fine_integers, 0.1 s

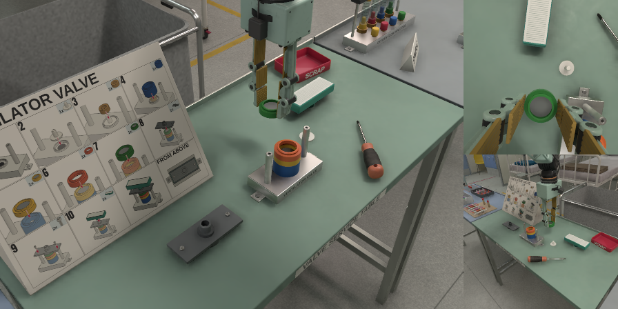R 944 366 114, -2 0 -100, -100 1 2, 55. Camera 379 1066 736, 53 -54 -66, -71 -70 0
94385,36631,11385,21998,-22239,-230,5456

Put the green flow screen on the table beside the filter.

98393,33991,8185,22080,-22330,-9,4524
